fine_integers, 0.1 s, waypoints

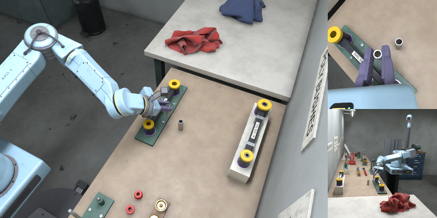R 532 -403 119, 63 -53 -57, -65 -76 -1, 15. Camera 58 -659 843, 51 30 -80, 46 -89 -4
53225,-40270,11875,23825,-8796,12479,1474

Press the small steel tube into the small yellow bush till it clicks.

47196,-36110,13152,23937,-8654,12490,0
